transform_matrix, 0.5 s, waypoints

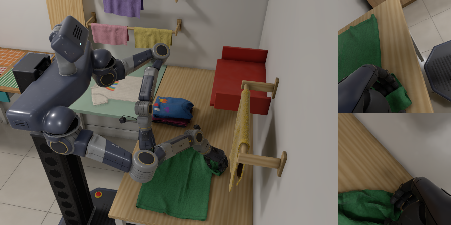R 637 56 832, 0 0 -100, 98 21 0, 29, tips 15 25 124, 21 69 125, 4 70 126, -12 70 122, -28 72 109. L 281 98 828, -10 29 -95, -29 91 31, 44, tips 15 -17 124, 21 -77 126, 4 -76 125, -12 -77 121, -28 -79 110. Base. Camera 591 -945 1982, -13 75 -64, 99 17 0
right matrix: -0.207 0.978 0.002 0.637 0.978 0.207 0.002 0.056 0.002 0.003 -1.000 0.832; gripper: 0.029; thumb: 0.015 0.025 0.124; index: 0.021 0.069 0.125; middle: 0.004 0.070 0.126; ring: -0.012 0.070 0.122; little: -0.028 0.072 0.109
left matrix: -0.951 -0.294 -0.096 0.281 -0.309 0.905 0.292 0.098 0.001 0.307 -0.952 0.828; gripper: 0.044; thumb: 0.015 -0.017 0.124; index: 0.021 -0.077 0.126; middle: 0.004 -0.076 0.125; ring: -0.012 -0.077 0.121; little: -0.028 -0.079 0.110
base: 0.000 0.000 0.000

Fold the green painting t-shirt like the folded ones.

right matrix: -0.207 0.978 0.001 0.636 0.978 0.207 0.000 0.055 0.000 0.001 -1.000 0.827; thumb: 0.015 0.024 0.124
left matrix: -0.951 -0.294 -0.096 0.280 -0.309 0.905 0.292 0.102 0.001 0.308 -0.952 0.827; gripper: 0.045; thumb: 0.015 -0.016 0.125; index: 0.021 -0.077 0.125; middle: 0.004 -0.077 0.125; little: -0.028 -0.078 0.109
